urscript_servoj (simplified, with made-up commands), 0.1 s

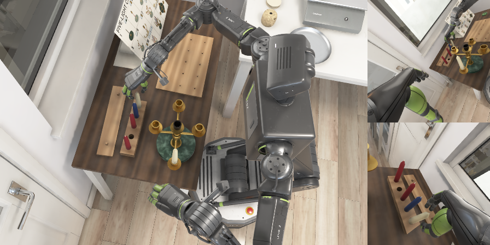R joints 73 53 -80 107 60 -57 33, 521 -175 149, 1 0 -100, 90 44 1, 37, tips 14 21 124, 24 73 126, 6 72 125, -10 40 66, -21 39 60. L joints 71 79 -27 115 108 -94 0, 361 324 399, 0 0 -100, -77 64 0, 96, tips 15 12 123, 21 -106 124, 4 -106 125, -13 -107 122, -28 -104 102. Torso joints 406. Base. Camera 382 533 1448, -4 -41 -91, -100 -1 5
right: servoj([1.2789, 0.9169, -1.3901, 1.8654, 1.0471, -1.0010, 0.5810])
right: rq_move(158)
right: set_thumb([0.014, 0.021, 0.124])
right: set_index([0.024, 0.073, 0.126])
right: set_middle([0.006, 0.072, 0.125])
right: set_ring([-0.010, 0.040, 0.066])
right: set_little([-0.021, 0.039, 0.060])
left: servoj([1.2401, 1.3790, -0.4774, 2.0033, 1.8808, -1.6382, 0.0056])
left: rq_move(0)
left: set_thumb([0.015, 0.012, 0.123])
left: set_index([0.021, -0.106, 0.124])
left: set_middle([0.004, -0.106, 0.125])
left: set_ring([-0.013, -0.107, 0.122])
left: set_little([-0.028, -0.104, 0.102])
set_torso([0.406])
set_base([0.000, 0.000, 0.0000])

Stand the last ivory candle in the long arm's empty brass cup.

right: servoj([1.2379, 0.9101, -1.4012, 1.8529, 1.0029, -0.9656, 0.5922])
right: rq_move(157)
right: set_thumb([0.015, 0.020, 0.125])
right: set_index([0.024, 0.072, 0.126])
right: set_middle([0.006, 0.073, 0.125])
set_base([0.000, 0.000, 0.0003])
